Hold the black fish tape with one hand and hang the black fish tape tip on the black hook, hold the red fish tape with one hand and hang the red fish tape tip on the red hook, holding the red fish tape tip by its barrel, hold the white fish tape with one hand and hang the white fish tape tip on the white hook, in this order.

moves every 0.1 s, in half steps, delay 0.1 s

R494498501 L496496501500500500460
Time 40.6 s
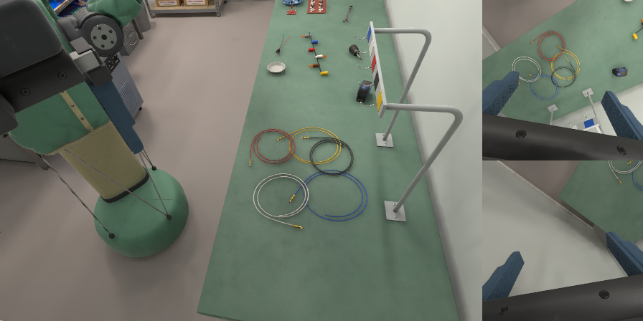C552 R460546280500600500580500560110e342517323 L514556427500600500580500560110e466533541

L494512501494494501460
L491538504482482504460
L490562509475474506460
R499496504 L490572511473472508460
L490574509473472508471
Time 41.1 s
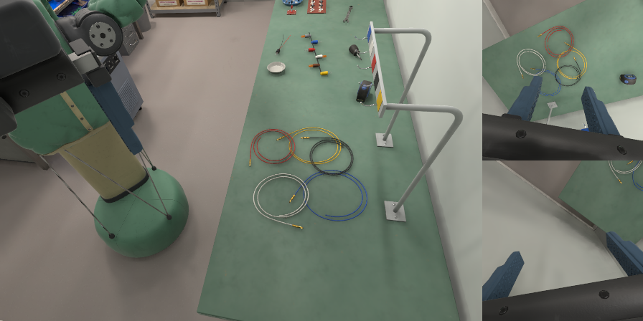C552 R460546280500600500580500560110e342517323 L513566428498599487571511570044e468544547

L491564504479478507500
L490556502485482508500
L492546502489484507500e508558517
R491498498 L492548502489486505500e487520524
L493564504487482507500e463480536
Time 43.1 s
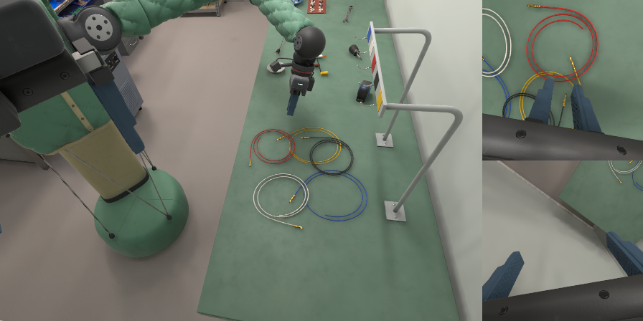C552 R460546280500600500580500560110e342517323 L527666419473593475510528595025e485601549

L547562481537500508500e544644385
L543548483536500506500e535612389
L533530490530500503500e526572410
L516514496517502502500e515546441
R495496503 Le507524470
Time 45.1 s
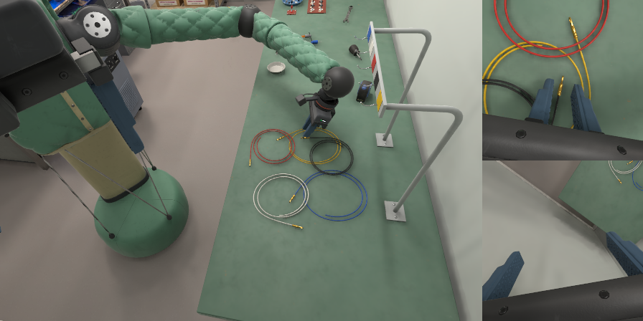C552 R460546280500600500580500560110e342516323 L539685415466594503508500600025e495633524

L500516502
hold
hold
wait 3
L496496499
hold
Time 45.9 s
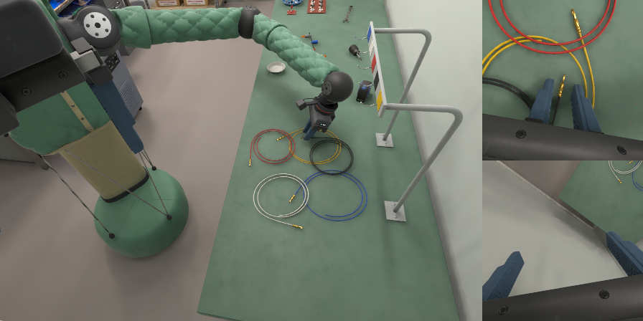C552 R460546280500600500580500560110e342516323 L540688415466594503508500600025e495634524

hold
hold
L498498500
L498500500
L498504500
L498506500
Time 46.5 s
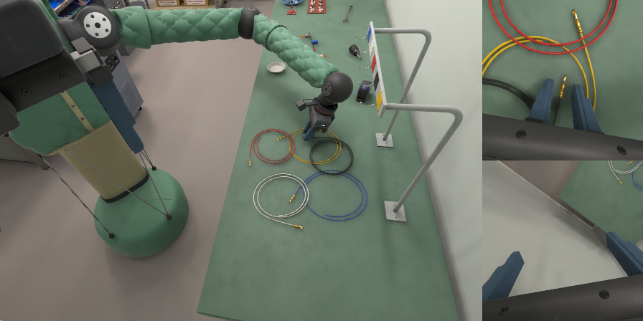C552 R460546280500600500580500560110e342516323 L540689415466594503508500600025e495635524

L496506501
L496504501
L498504500
L498504500
L498496500
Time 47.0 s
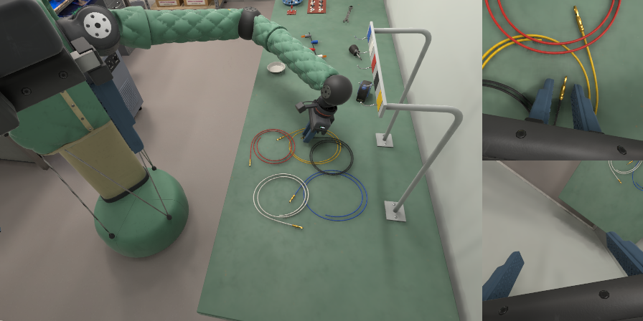C552 R460546280500600500580500560110e342516323 L540691415466594503508500600025e494635523

hold
hold
hold
hold
hold
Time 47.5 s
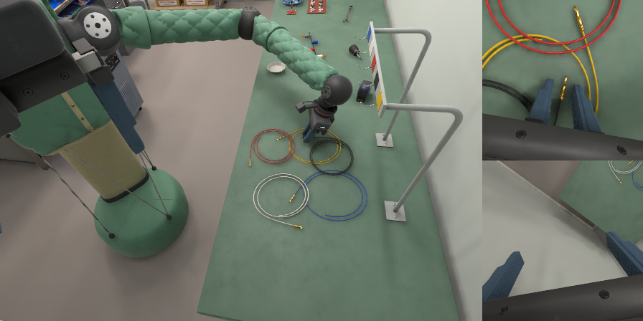C552 R460546280500600500580500560110e342516323 L540691415466594503508500600025e494635523

R494498501500500500460 L499496504
R494498501500500500460 L499496504500500500476
R494498501500500500460
R496496501500500500460 L499496502
R496498501500500500477
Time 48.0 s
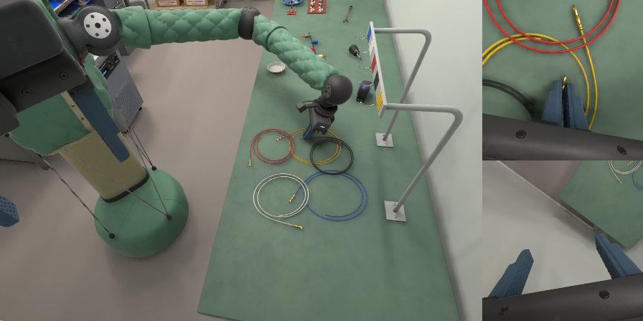C552 R460546280500600500580500560072e342516323 L540691415466594503508500600005e494635524

L496490501
R494498501 L487468499500500498500
L478442495501502494500
R497500505501502498500 L473422492499506480500
R503508512501504494500 L470412487499512461500
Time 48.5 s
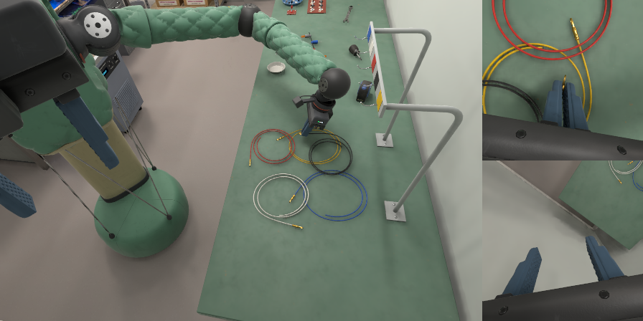C552 R460546280500600500580500560060e342516323 L537683415470595503509499600005e494633525

R512526526504510489500 L475412481501520442500
R526542539506516484500 L480414476502526430500
R537556551509520479500 L485416471503530427500
R545566559512524474500e501514485 L488416466505534425500
R546568563516528473500e498514484 L487416462507538424500
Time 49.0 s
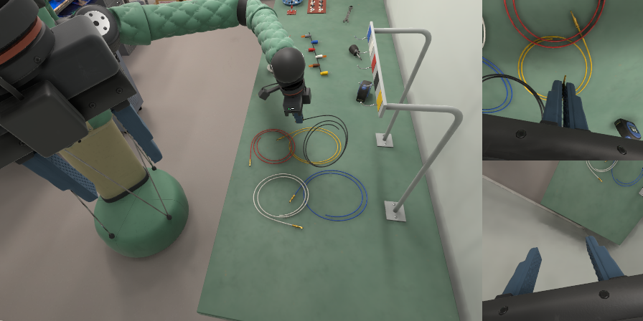C552 R467557289513599505586486548060e337516320 L532661408527596505527487595005e494624529

R546566565521528475500e504520481 L486414460511540423500
R544566565523528474500e507526478 L487412456513540425500
R543566562525530476500e511530477 L489414453515540426500
R546566563527532477500e515534476 L488416451519540425500
R546564565529532477500e519536477 L490418451523540425500
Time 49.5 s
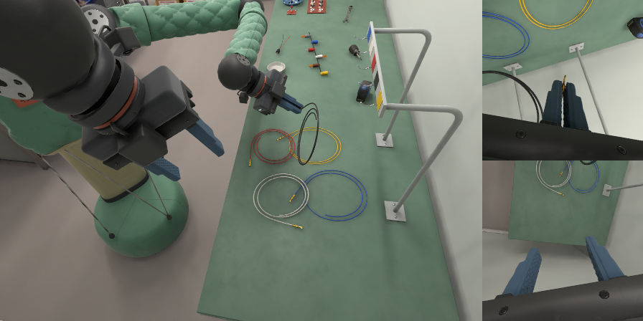C552 R480575306537591517590460519060e333517316 L530639397582557493540452578005e496625525

R546564565532532478500e524540478 L495422452526540426500
R544562564534530479500e528544479 L497424453526538428500
R544562564537530481500e532546478 L499428453528536429500
R544564564537532483500 L503432452532534429500
R543562562539532484500 L507436453534534428500
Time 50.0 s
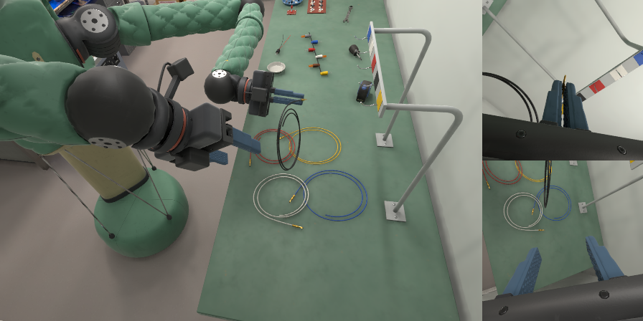C552 R493593323558576529581446478060e335523311 L529619384595501468517415550005e496624525

R542562562542530486500 L510444456534532428500
R543564562544532487500 L516448457538528425500
R543562562544532487500 L523452459538526425500
R541560560544530487500 L533458465535522430500
R538558555545530489500 L541466472532518437500
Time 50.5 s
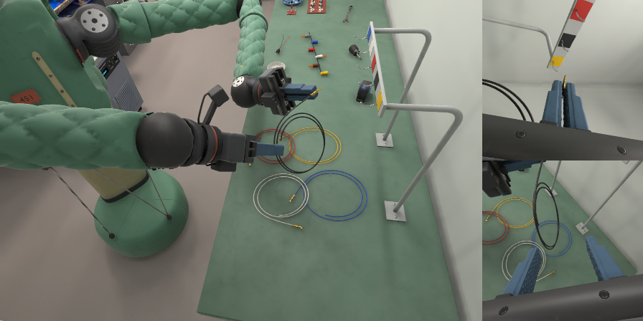C552 R506611339575556535563455437060e343536306 L533604372569460439465409521005e494620531

R532550548539524493500 L545472475525514451500
R525536537529518493500 L545480481517508467500
R511518520516510496500 L529488491508504484500
R500502508506504499500
R496492501
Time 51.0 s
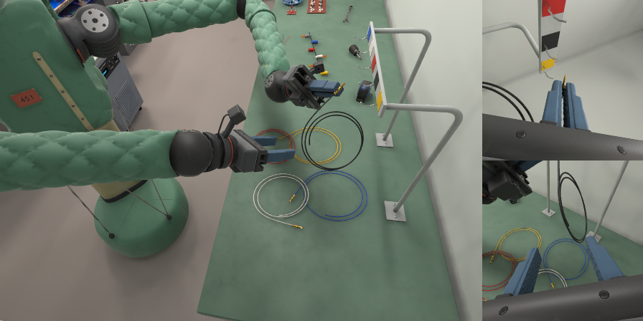C552 R513622349583543534549472417060e350552302 L543600367548452427438422511005e494619531

R496494501500500498500
hold
hold
hold
R494496501
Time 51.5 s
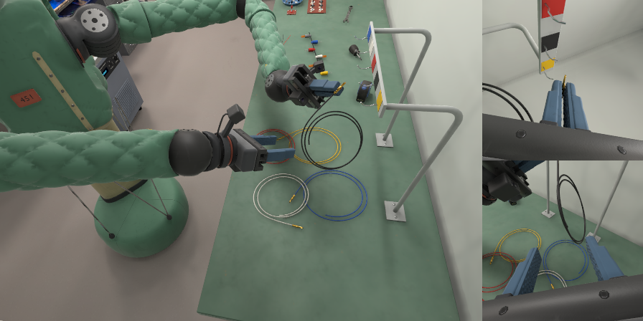C552 R513621349584542534548471417060e350552301 L543600367548452427439422511005e494619532

R492494500
R494494499
L496496499
hold
hold
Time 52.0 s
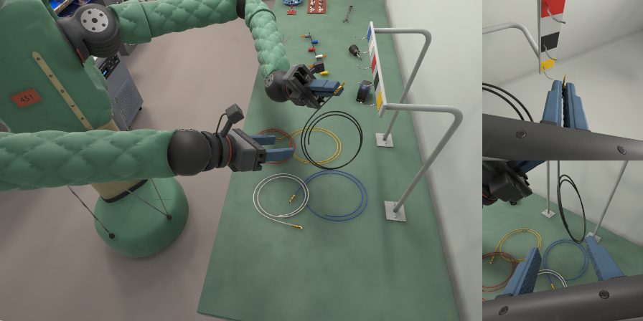C552 R512621349584542534548471417060e350552301 L543600367548452427439422511005e494619532

hold
R513502503495500497500
R532510507490500494500
R548520511486498491500
R556524511483498490500
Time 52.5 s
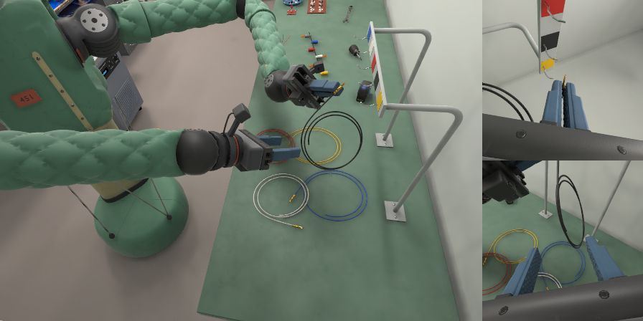C552 R517623350585542533548466419060e353554303 L543600367548452427439422511005e494619531

R551520508483500490500 L498496500
R541514507487500491500
R524506505492500494500
R509500502
R500496500498500499500
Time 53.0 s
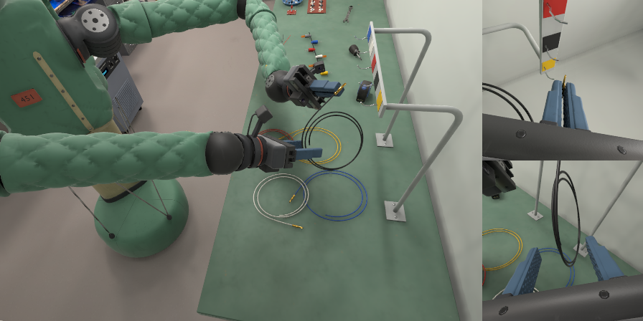C552 R529628351587539529546454424060e364561308 L544600367548452427439422511005e494619531

hold
hold
R498496500500500500460
R496496501500500500460
R496496501500500500460
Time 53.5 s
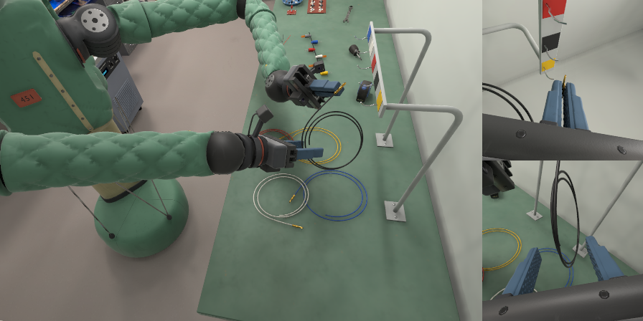C552 R529628352587539529546453424055e364561309 L544600367548452427439422511005e494619531

R496496501500500498460
R496496501500500498478
R496496501
hold
hold
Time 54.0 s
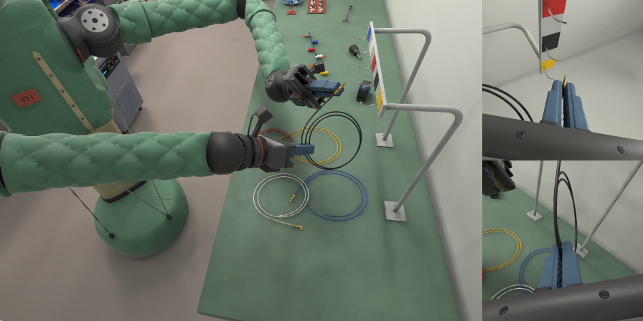C552 R529628352588539529546453424003e364562308 L543600367548452427439422511005e494619531

R498496500
R504492499 L502490500
R510486498 L510486498
R516484496 L517484494e508504482
R519486495 L519486495
R517490494 L518488496502500500500
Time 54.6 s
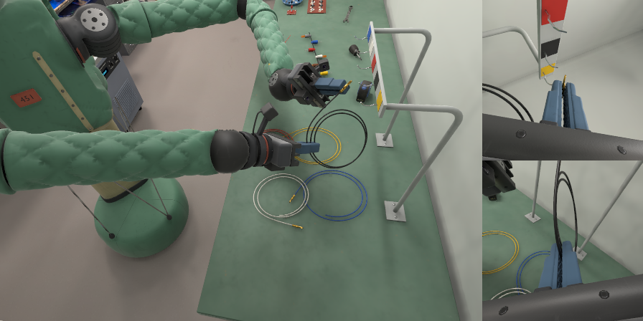C552 R532626351588539529546453425003e365562310 L547598366548452427438422511005e494618530

R511494495 L512494497
R506494499 L506494499
hold
hold
hold
hold
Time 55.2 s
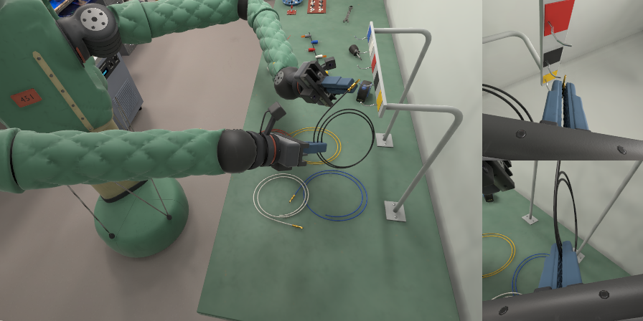C552 R535626350588539529546453424003e368563311 L550597365548452426438422511005e495618529

L496496501
R496494501
L494494501
hold
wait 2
R500498502 L500498500
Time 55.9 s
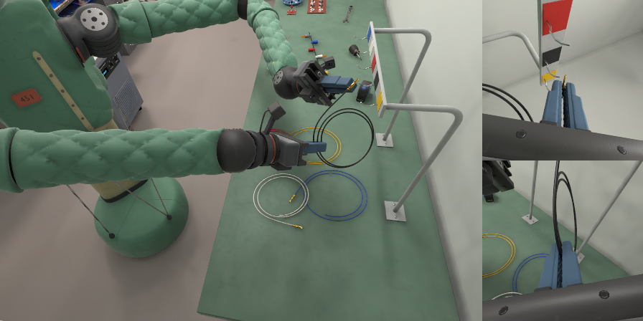C552 R535625350588539529546453424003e367563311 L549597365548452426438422511005e495618530

R502500501 L504498499
R504502499 L504502499
R504502499 L502504500
R504504499 L502504500
R504504499 L502504500
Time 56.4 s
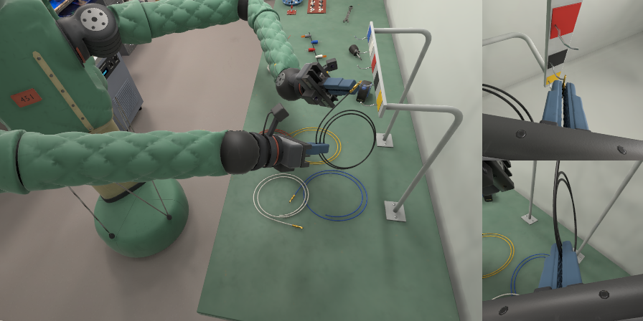C552 R537627350588539529546453424003e369565312 L551598365548452426438422510005e495619529

R504504499 L503504497
R504502499 L504502499
L502498500
hold
hold
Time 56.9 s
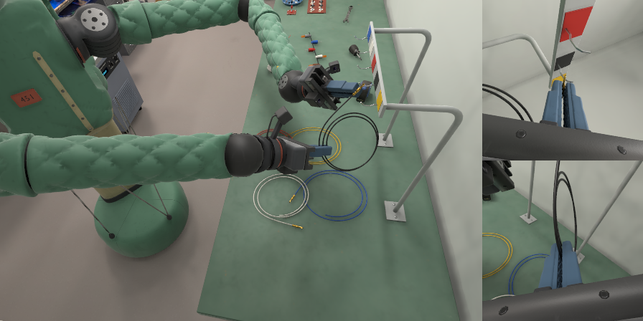C552 R538629350588539529546453424003e370567312 L553600365548452426439422510005e495620528

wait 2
L496496499500500500515
hold
L496496501
hold
L497496503
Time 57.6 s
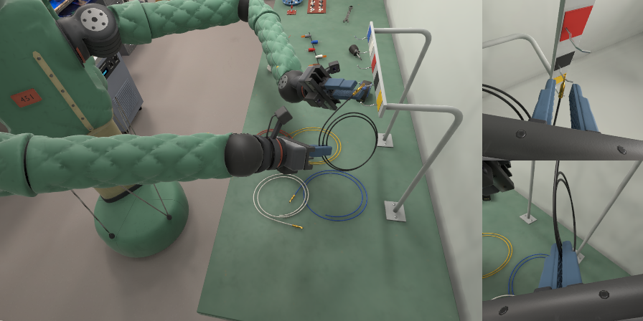C552 R538628350588539529546453424003e370567312 L552600365548452426439422510020e495620528

R496498501 L493498512
R496500499 L489502523
R498504499 L480506544
R503506497 L471508560500500498504
R512510497 L457510576501500496500
